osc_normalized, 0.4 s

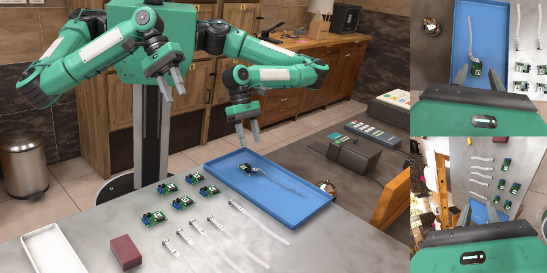R 597 79 295, 58 37 -73, -39 -66 -64, 36. L 497 331 112, 44 26 -86, 51 -86 0, 50. Camera 1416 43 608, -88 13 -46, 10 99 9

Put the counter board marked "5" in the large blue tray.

[0.000, 0.000, 0.000, 0.000, 0.000, 0.000, 0.35, -0.028, -0.019, 0.101, 0.000, 0.000, 0.000, 0.10]
